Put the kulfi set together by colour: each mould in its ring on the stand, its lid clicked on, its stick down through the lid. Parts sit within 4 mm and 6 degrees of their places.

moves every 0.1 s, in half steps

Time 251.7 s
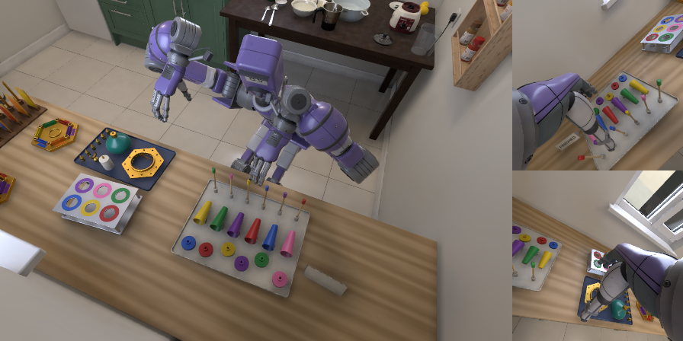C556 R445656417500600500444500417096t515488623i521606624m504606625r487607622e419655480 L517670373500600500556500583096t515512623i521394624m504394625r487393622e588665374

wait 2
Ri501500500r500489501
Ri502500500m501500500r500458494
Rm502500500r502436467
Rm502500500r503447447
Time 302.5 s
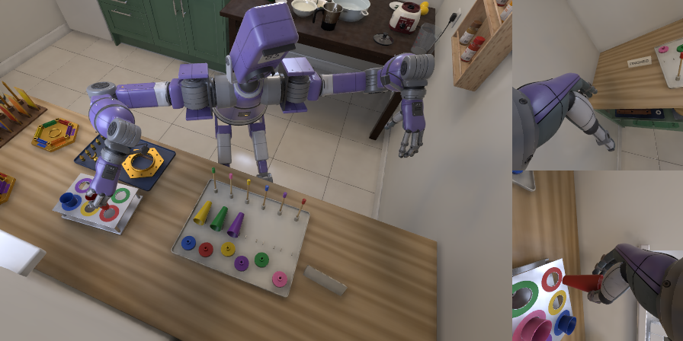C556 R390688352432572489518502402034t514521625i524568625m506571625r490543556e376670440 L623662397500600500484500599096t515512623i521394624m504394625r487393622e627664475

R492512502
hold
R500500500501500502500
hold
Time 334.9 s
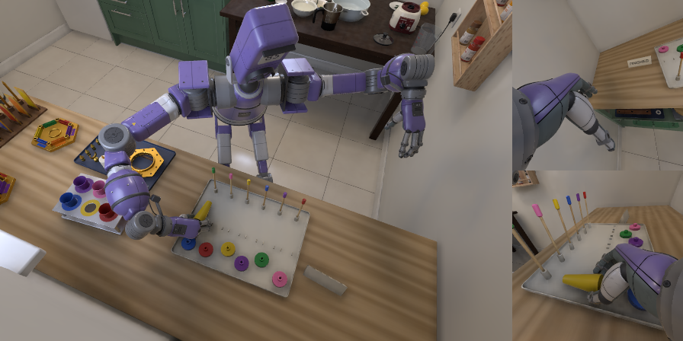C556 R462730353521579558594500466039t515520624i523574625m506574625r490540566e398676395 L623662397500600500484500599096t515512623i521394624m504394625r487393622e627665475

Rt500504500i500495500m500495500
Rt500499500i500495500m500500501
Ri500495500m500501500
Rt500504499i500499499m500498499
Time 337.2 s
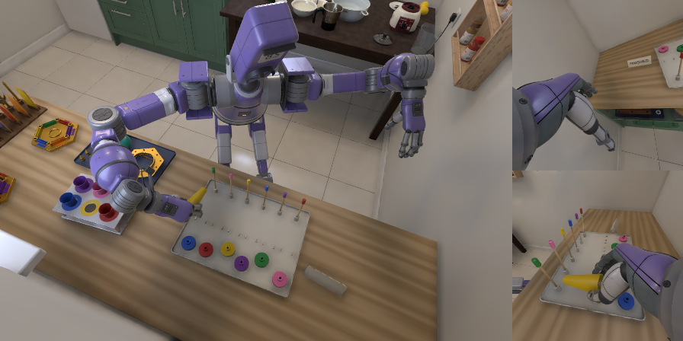C556 R458701355516586549589509455034t515522624i524569625m506572625r490542556e392664403 L623662397500600500484500599096t515512623i521394624m504394625r487393622e627664475

R453442517488522526500
R447460518486524526500
R447474518486522526500
R445482519487522528500
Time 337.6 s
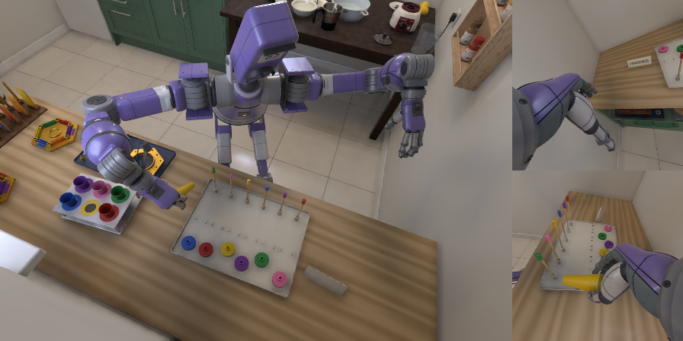C556 R448694358507592539578519441034t515522624i524569625m506572625r490542556e386661413 L623662397500600500484500599096t515512623i521394624m504394625r487393622e627664475

R443488519487522528500
R445492517484522527500
R442492516484522527500t502513497i499495499r500501499
R439492512487524528500
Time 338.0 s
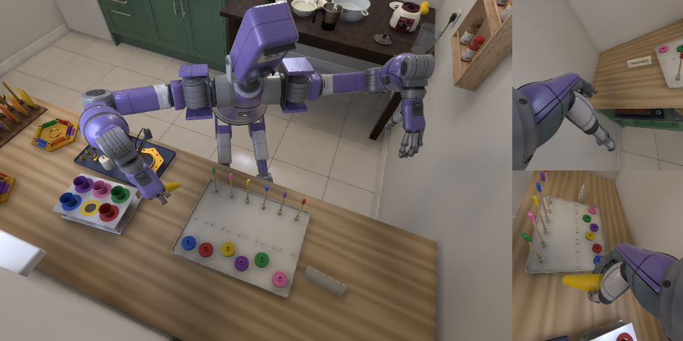C556 R433692362492596528560527424034t515522624i524570625m506572625r490543556e381662422 L623662397500600500484500599096t515512623i521394624m504394625r487393622e627664475

R438492508487524528500
R436492507485522529500
R435494505487522528500
R435494503486522526500
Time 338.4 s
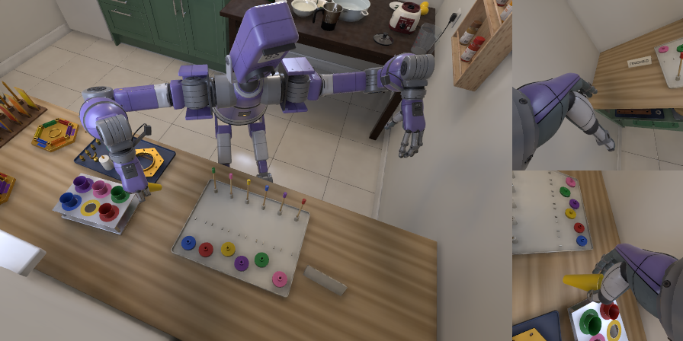C556 R421690362479595521542529414034t516522624i524570625m506572625r490543555e379664428 L623662397500600500484500599096t515512623i521394624m504394625r487393622e627664475

R434494499486522526500
R433494497487522528500
R430494494487522528500t500512498i499494499
R428494493485522529500
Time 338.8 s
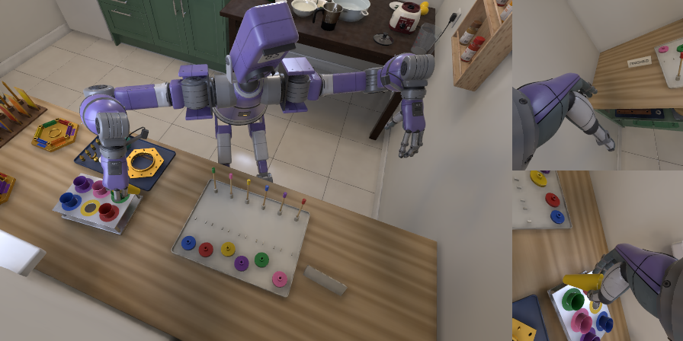C556 R403689361461591516519525405034t516522624i524570625m506572625r490543555e378666432 L623662397500600500484500599096t515512623i521394624m504394625r487393622e627664475

R427496491484522527500
R425496489486524526500
R427496489487524528500
R424494487485522529500
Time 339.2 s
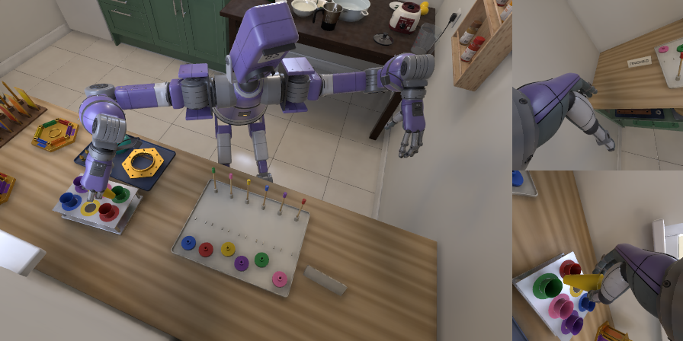C556 R386687359446583515497516401034t516521624i523570625m506571625r490543555e377668436 L623662397500600500484500599096t515512623i521394624m504394625r487393622e627664475

R426496487485522529500
R435502489486522526500
R448508491488520524500
R467514494491516521500
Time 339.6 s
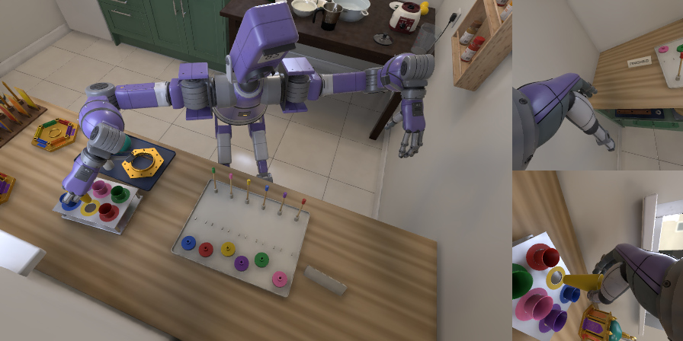C556 R373688357434573517480504402034t516521624i523570625m506571625r490543555e377668437 L623662397500600500484500599096t515512623i521394624m504394625r487393622e627664475

R485516498492510515500
R496512499496504507500
R500506500499502502500
hold
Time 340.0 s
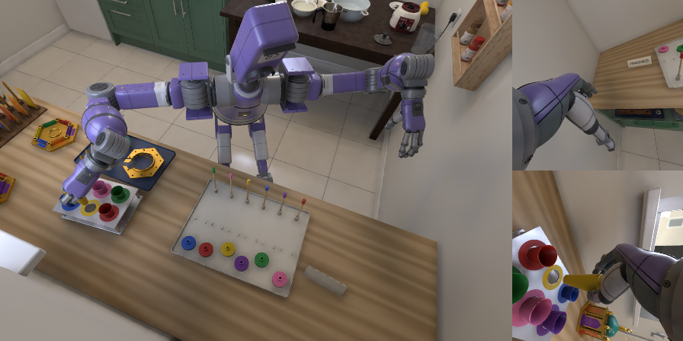C556 R372690357431570517476500403034t516521624i523570625m506571625r490543555e377669437 L623662397500600500484500599096t515512623i521394624m504394625r487393622e627664475

hold
R500524500
R500552500
R500572500501500502500
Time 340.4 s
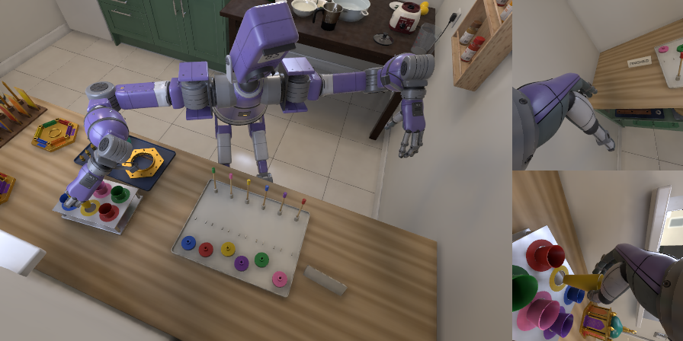C556 R372697357431570517476500403034t516521624i523570625m506571625r490543555e377669438 L623662397500600500484500599096t515512623i521394624m504394625r487393622e627664475

R500582500
R500570500e501510504
R500554500e502508501
R500538500e502504499
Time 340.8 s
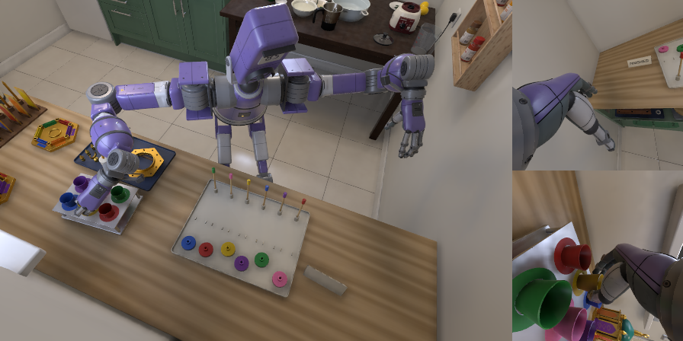C556 R372710356430569517476500403034t516521624i523570625m506571625r490543555e377671439 L623662397500600500484500599096t515512623i521394624m504394625r487393622e627665475

R500528500t499513498e502500499
R500518500e502502499
hold
hold
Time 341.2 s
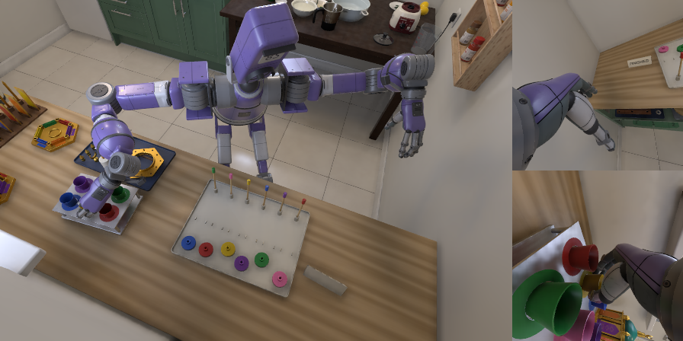C556 R372713356430569517476500403034t514522624i523569625m506572625r490543555e377671438 L623662397500600500484500599096t515512623i521394624m504394625r487393622e627664475

hold
Rt501506499i500497499m500497499
Rt501500500i500501500m500499500
Rt500499500m500501500
Rt500499500i500502500m500502500
R500500500t500498500i500502500m500502500
Rt500497500i500503500m500503500
Rt501493500i500508500m500507500r500498504
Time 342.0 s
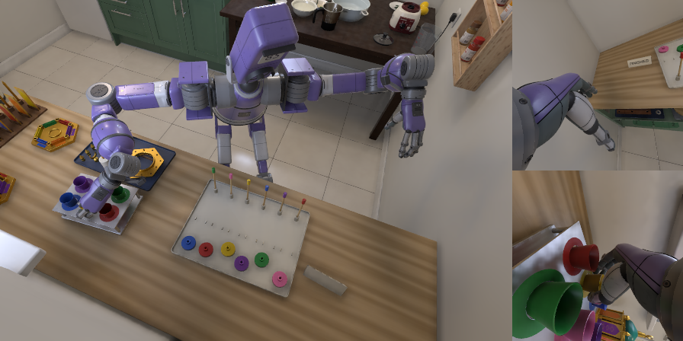C556 R372714356430570517476500403041t514518625i523573625m506575625r490543555e377671438 L623662397500600500484500599096t515512623i521394624m504394625r487393622e627664475

Rt501495500m500505500r500497506
Rr500497507
Rr500499506
Rr500500505
